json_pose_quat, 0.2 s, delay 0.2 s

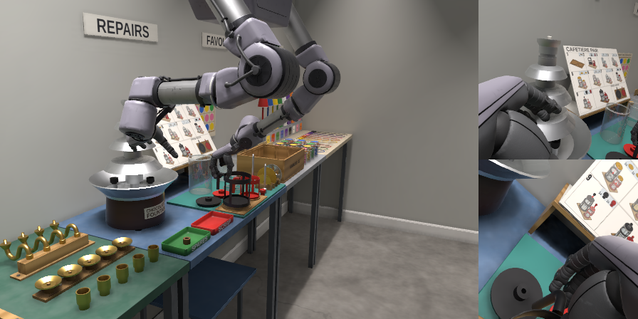R 212 -287 124, 6 -12 -99, 100 -6 6, 25, tips 14 27 124, 23 71 126, 5 61 125, -12 43 56, -28 40 51. L 200 82 302, -6 -73 -68, -92 31 -25, 96, tips 15 11 123, 26 -103 125, 5 -104 125, -16 -104 122, -40 -101 104. Base. Camera -452 935 513, 43 -88 -23, -90 -44 1
{"right": {"position": [0.212, -0.287, 0.124], "rotation": [0.064, 0.729, 0.681, -0.021], "gripper": 0.025, "thumb": [0.014, 0.027, 0.124], "index": [0.023, 0.071, 0.126], "middle": [0.005, 0.061, 0.125], "ring": [-0.012, 0.043, 0.056], "little": [-0.028, 0.040, 0.051]}, "left": {"position": [0.200, 0.082, 0.302], "rotation": [0.243, 0.493, -0.772, 0.319], "gripper": 0.096, "thumb": [0.015, 0.011, 0.123], "index": [0.026, -0.103, 0.125], "middle": [0.005, -0.104, 0.125], "ring": [-0.016, -0.104, 0.122], "little": [-0.040, -0.101, 0.104]}, "base": [0.000, 0.000, 0.000]}

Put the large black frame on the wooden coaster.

{"right": {"position": [0.207, -0.285, 0.121], "rotation": [0.068, 0.724, 0.686, 0.006], "gripper": 0.010, "thumb": [0.017, 0.044, 0.120], "index": [0.022, 0.054, 0.122], "middle": [0.005, 0.060, 0.125], "little": [-0.027, 0.039, 0.051]}, "left": {"thumb": [0.015, 0.011, 0.124], "index": [0.026, -0.104, 0.125], "little": [-0.039, -0.102, 0.104]}}
